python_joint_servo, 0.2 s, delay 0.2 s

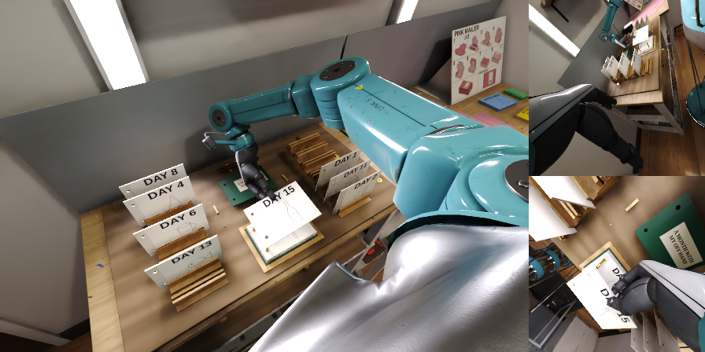R joints 86 38 -109 64 113 -104 26, 369 -305 927, -99 3 -15, 15 -3 -99, 0, tips 16 42 123, 22 56 125, 3 54 124. L joints 60 95 -52 124 114 -59 -36, 362 330 1055, 0 0 -100, -49 87 0, 96, tips 15 12 123, 21 -106 124, 4 -106 125. Torso joints 334. Base. Head -42 48. Camera 118 -53 1389, 50 -45 -74, -67 -74 0
right.servo_j([1.506, 0.668, -1.908, 1.108, 1.975, -1.821, 0.455])
right.gripper.move(0.000)
right.move_thumb(0.016, 0.042, 0.123)
right.move_index(0.022, 0.056, 0.125)
right.move_middle(0.003, 0.054, 0.124)
left.servo_j([1.041, 1.650, -0.906, 2.159, 1.989, -1.024, -0.634])
left.gripper.move(0.096)
left.move_thumb(0.015, 0.012, 0.123)
left.move_index(0.021, -0.106, 0.124)
left.move_middle(0.004, -0.106, 0.125)
torso.move(0.334)
base.move(0.000, 0.000, 0.000)
head.move(-0.738, 0.831)

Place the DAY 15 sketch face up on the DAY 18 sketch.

right.servo_j([1.461, 0.607, -1.915, 0.981, 1.984, -1.868, 0.392])
right.move_thumb(0.018, 0.060, 0.116)
right.move_index(0.021, 0.046, 0.121)
right.move_middle(0.004, 0.046, 0.120)
left.servo_j([1.041, 1.650, -0.906, 2.158, 1.990, -1.023, -0.634])
